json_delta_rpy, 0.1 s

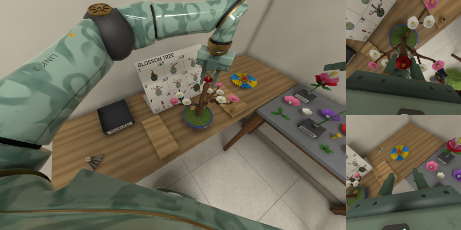R 657 -455 349, 73 19 -66, 25 -97 -1, 49. L 554 -25 283, -1 1 -100, -20 -98 0, 34. Base. Head 14 54. Camera 153 18 582, 56 14 -81, 24 -97 0

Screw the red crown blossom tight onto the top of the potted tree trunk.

{"left": {"rotation": {"roll": 0.2, "pitch": 0.0, "yaw": 8.3}, "grip": 0.26}}
